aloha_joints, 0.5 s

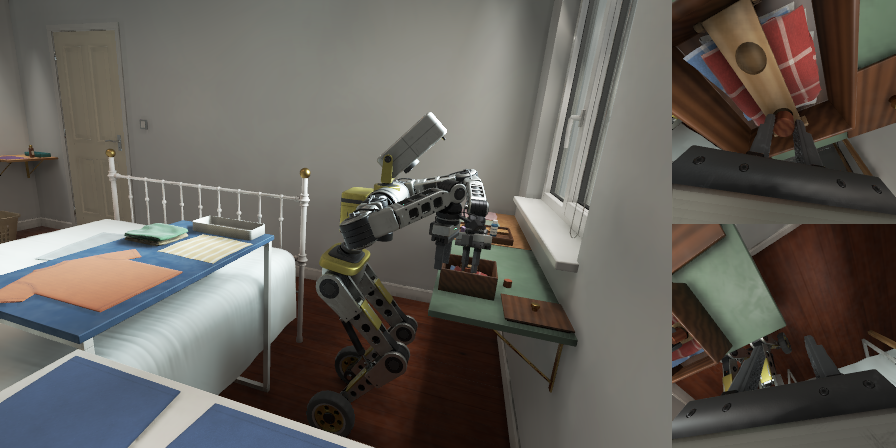R joints 104 89 -78 126 -73 111 -125, 290 -360 918, -1 0 -100, -24 -97 0, 56. L joints 108 -2 -103 87 -70 61 -43, 376 -149 838, 0 -28 -96, 79 -59 17, 27. Torso joints 256. Base. Camera 315 -1432 1287, -30 92 -26, 94 33 6
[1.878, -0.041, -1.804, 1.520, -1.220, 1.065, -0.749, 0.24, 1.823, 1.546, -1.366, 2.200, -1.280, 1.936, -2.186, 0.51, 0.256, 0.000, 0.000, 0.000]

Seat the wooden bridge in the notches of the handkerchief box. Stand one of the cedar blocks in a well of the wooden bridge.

[1.900, -0.171, -1.827, 1.373, -1.170, 1.232, -0.774, 0.16, 1.823, 1.546, -1.366, 2.200, -1.279, 1.936, -2.186, 0.51, 0.256, 0.000, 0.000, 0.000]
